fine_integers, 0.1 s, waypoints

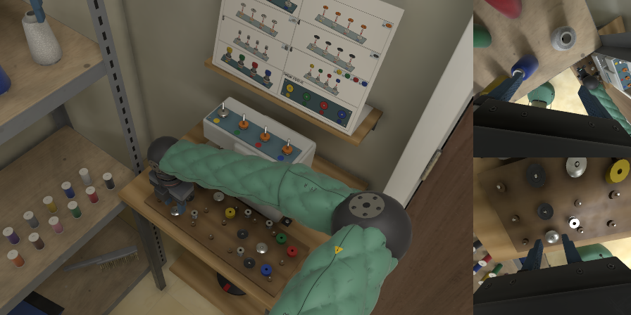R 803 -272 749, 0 0 -100, -66 -75 0, 38. L 901 -9 1260, 0 0 -100, 0 -100 0, 110. Camera 178 -373 1715, 63 -6 -78, -7 -100 2
80301,-27175,74884,-29361,11130,-2,3799,90148,-933,126000,-31398,-7,5,11000

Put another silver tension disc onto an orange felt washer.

80213,-27105,72942,-29361,11137,-45,3799,90168,-938,126000,-31409,-7,-11,11000
